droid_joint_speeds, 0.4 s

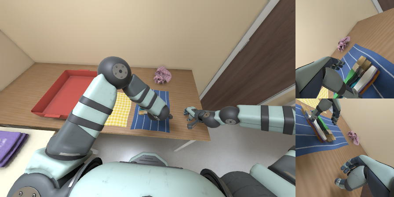R joints 127 55 25 135 24 35 -50, 410 -220 59, 0 0 -100, 96 27 0, 26, tips 13 20 105, 17 59 106, 3 59 105, -11 59 102. L joints 115 -14 50 111 65 30 37, 459 -19 63, 15 0 -99, -99 -3 -15, 81, tips 12 10 103, 18 -89 104, 3 -90 105, -11 -90 102. Torso joints 719. Base. Head 5 55. Camera 126 4 641, 57 5 -82, 9 -100 0

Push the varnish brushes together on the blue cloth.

[0.01, 0.00, 0.00, 0.01, 0.01, -0.01, 0.01, 0.67, 0.000, 0.000, 0.000, 0.000, 0.000, 0.000, 0.000, 0.000, 0.000, 0.000, 0.000, 0.000, -0.09, 0.00, 0.05, -0.02, 0.22, 0.12, 0.10, 0.00, 0.000, 0.000, 0.000, 0.000, 0.000, 0.000, 0.000, 0.000, 0.000, 0.000, 0.000, 0.000, -0.003, 0.000, 0.000, 0.000, 0.00, 0.00]
